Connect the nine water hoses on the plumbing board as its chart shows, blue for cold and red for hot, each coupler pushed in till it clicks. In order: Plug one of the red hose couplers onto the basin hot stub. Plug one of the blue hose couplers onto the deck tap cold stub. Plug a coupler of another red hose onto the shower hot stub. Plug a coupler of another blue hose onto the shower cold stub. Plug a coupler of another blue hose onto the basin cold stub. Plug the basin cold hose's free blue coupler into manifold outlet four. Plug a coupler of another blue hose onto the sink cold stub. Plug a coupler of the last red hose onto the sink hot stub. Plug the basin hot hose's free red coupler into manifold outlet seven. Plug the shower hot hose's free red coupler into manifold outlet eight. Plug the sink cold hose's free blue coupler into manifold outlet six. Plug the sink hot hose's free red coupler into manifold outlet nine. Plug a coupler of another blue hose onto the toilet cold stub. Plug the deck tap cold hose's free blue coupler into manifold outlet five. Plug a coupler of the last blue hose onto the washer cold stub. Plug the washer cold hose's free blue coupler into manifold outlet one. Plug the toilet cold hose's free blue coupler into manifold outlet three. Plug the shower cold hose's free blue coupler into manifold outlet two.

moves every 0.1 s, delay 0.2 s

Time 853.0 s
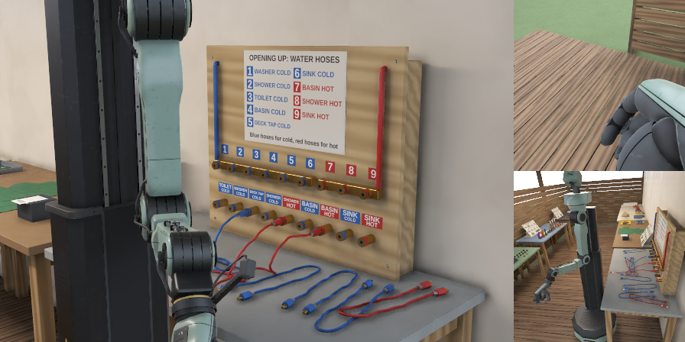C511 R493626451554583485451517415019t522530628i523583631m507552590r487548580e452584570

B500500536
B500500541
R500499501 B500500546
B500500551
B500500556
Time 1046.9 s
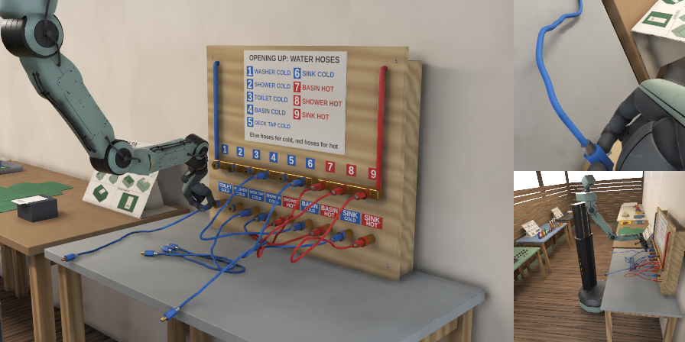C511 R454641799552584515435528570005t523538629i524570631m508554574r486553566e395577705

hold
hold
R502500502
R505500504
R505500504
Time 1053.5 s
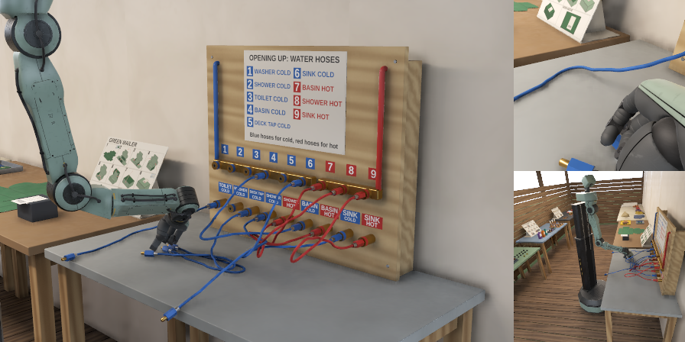C511 R414660747450586508516500599019t522530629i523583630m508552589r486548580e371593667

R496512500
R498509500
R500504500
hold
hold
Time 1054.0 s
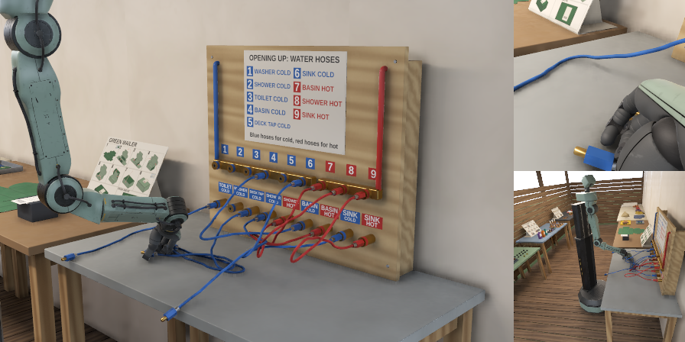C511 R411666747451587511520499598019t522530629i523583630m508552589r486548580e368594666

Rt500502500i500498500
Rt500505500i500495500
hold
Ri500495500
Ri500495500
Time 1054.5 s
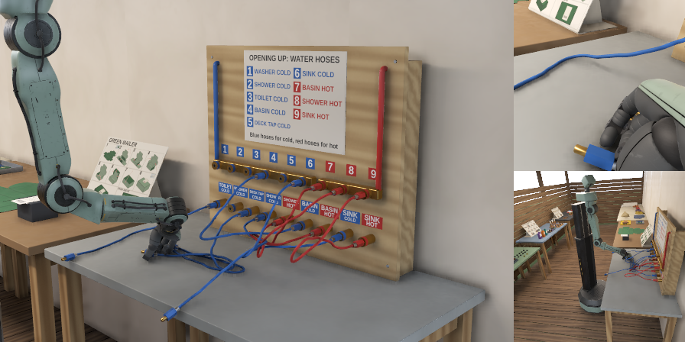C511 R411666747451587510520499598013t522534629i523579630m508552589r486548580e368594666

Rt500501499i500495500
Rt500502500i500495500
Rt500503500i500495500
Rt500499500i500499500
Rt501509496i502491495m500500499r500500499
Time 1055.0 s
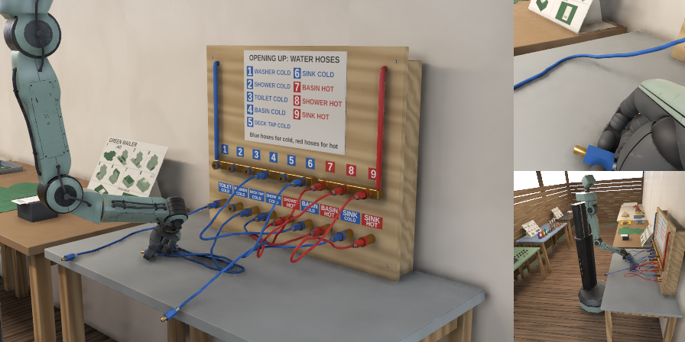C511 R411666747451587510520499598007t522536629i524573631m508552589r486548580e368594666

Rt502518491i503483490m500500496r500500496
Rt503525487i505477486
Rm500500496r500500496
Rm500500496r500500497
Rt503524488m500500496r500500497
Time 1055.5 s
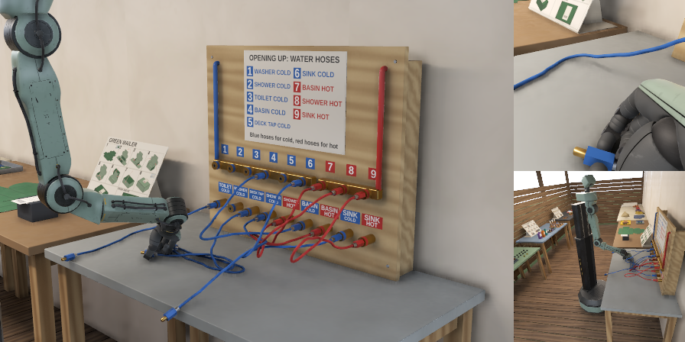C511 R411666747451587510520500598004t522538628i524570629m508552585r486548576e368594666

Rm500500496r500501497
hold
Rt504525486i505478487m500500496r500501497
R500498500
R502487500500501500500m500501497r500501497
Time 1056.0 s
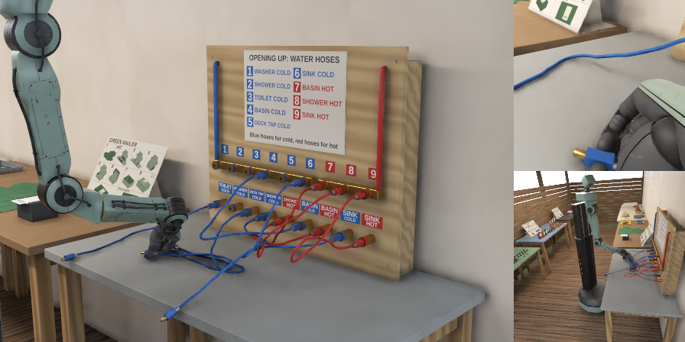C511 R411666747451587510520500598004t521538629i524570629m508552579r486550571e368594666

R505473499499503500500
R511461497498510501500
R517454496498517501500r500501499
R522450495497522501500
R527449495497526502500
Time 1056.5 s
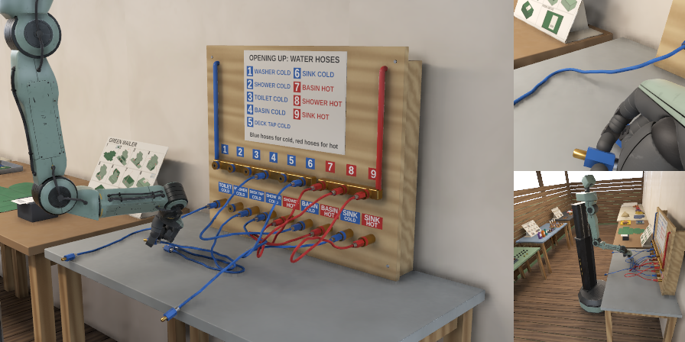C511 R416650746453587516535502594004t520538629i524569629m508553576r486551568e364594662

R530450494497529503500
R532451494497530503500
R533453493497531503500
R534456493497532503500
R535459493497532503500
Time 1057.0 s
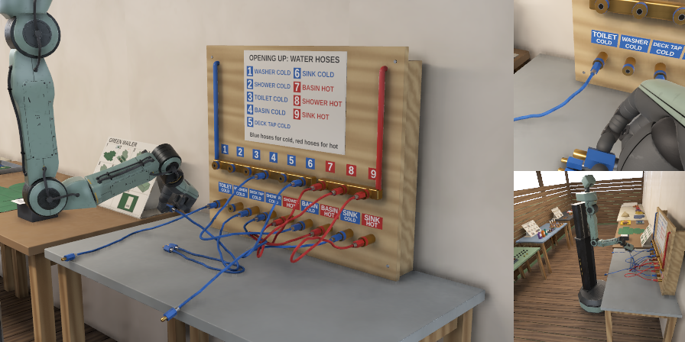C511 R433623743463586534578509562004t520538629i524569629m508553576r486551568e360594660

R537462494497532503500
R541466494498532504500
R544471493499531504500
R548478492499532504500
R550485492499532504500
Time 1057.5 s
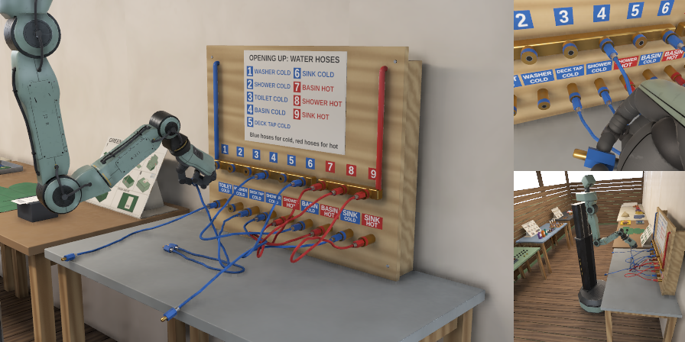C511 R452605740479586548598517513004t520538629i524569629m508553576r486551568e368594665

R553495492500532503500
R556504493500531503500
R557510496500530503500
R557513500500528503500
R551513505500524502500
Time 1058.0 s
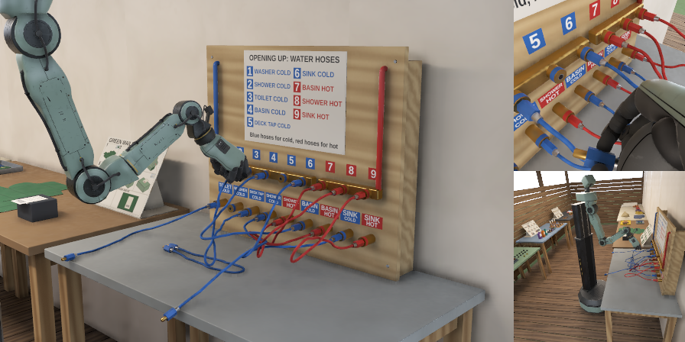C511 R484602737505584554584525452004t520538629i524569629m508553576r486551568e389588678

R545510510500519501500
R536507515500512500500
R526504516500506499500
R514502510
hold
